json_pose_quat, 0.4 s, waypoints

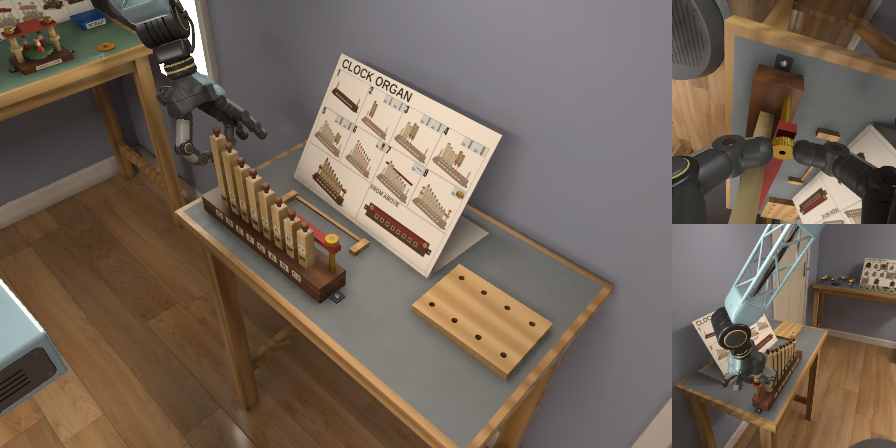R 643 200 125, 0 -37 -93, 99 14 -6, 17, tips 0 -22 158, 30 110 168, 0 18 160, -30 110 169. Camera 124 -609 796, 54 49 -68, 67 -74 0
{"arm": {"position": [0.643, 0.200, 0.125], "rotation": [0.125, 0.639, 0.745, -0.144], "gripper": 0.017, "thumb": [0.000, -0.022, 0.158], "index": [0.030, 0.110, 0.168], "middle": [0.000, 0.018, 0.160], "ring": [-0.030, 0.110, 0.169]}}

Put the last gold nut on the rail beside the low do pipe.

{"arm": {"position": [0.645, 0.198, 0.125], "rotation": [0.055, 0.882, 0.432, -0.182], "gripper": 0.002, "thumb": [0.000, -0.020, 0.157], "index": [0.030, 0.108, 0.170], "middle": [0.000, 0.014, 0.158], "ring": [-0.030, 0.107, 0.169]}}
